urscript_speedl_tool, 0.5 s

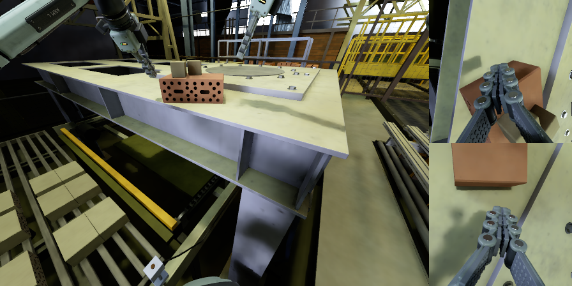R 92 10 571, -27 88 38, 29 -31 91, 0. L -231 71 583, 7 80 60, 6 -60 80, 0. Camera 1170, 0 55 84, 100 0 0

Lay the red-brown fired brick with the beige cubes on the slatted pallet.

speedl(in_tool([-0.046, -0.021, 0.103, 0.07, 0.05, -0.42]), a=5) # right
rq_move(255) # right
speedl(in_tool([0.000, 0.000, 0.000, 0.00, 0.00, 0.00]), a=5) # left
rq_move(254) # left
